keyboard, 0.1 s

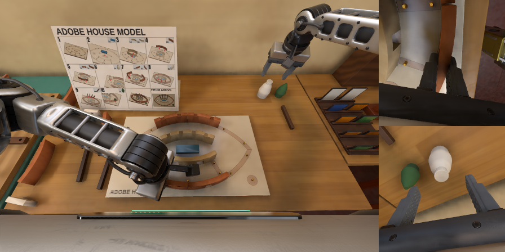R 335 395 489, 4 98 17, -97 0 25, 69. L -77 458 94, -1 100 -1, -27 -1 -96, 14. Base. Head 0 58. Camera 513, 0 85 53, 100 0 0

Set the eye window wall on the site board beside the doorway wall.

L> f2 x14
